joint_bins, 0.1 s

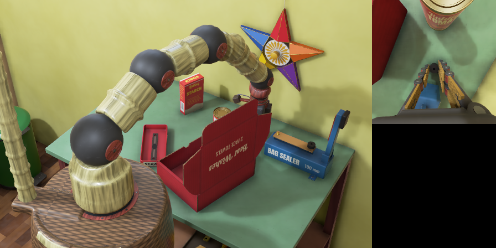R joints 26 66 20 52 1 42 66, 700 -326 24, 0 1 -100, 100 -4 0, 26. Torso joints 456. Base. Camera -898 -463 1425, 74 19 -64, 24 -97 -1

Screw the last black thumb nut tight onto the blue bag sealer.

128 128 128 128 128 128 128 33 128 128 128 128
